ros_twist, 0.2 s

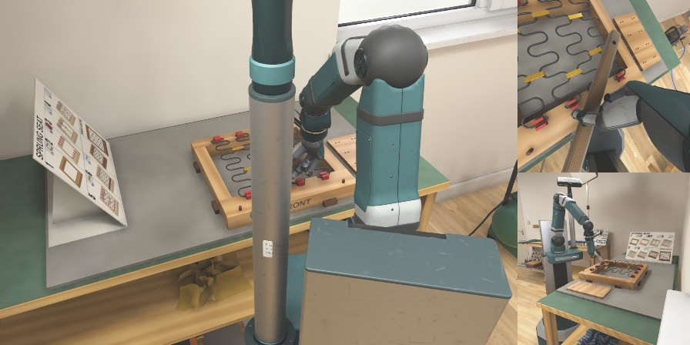R 394 183 120, -42 40 -82, 66 -49 -58, 0, tips 58 25 119, 20 39 114, 5 40 64. Base. Camera -506 101 830, 78 15 -61, 19 -98 -1

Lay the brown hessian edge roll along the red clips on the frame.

twist: {linear: {x: -0.022, y: -0.010, z: -0.027}, angular: {x: 0.07, y: 0.05, z: -1.33}}
gripper: {position: 0.000}
thumb: {thumb_x: 0.000, thumb_y: 0.000, thumb_z: 0.000}
index: {index_x: 0.000, index_y: 0.000, index_z: 0.000}
middle: {middle_x: 0.000, middle_y: 0.000, middle_z: 0.000}
cmd_vel: {linear: {x: 0.000, y: 0.000}, angular: {z: 0.00}}
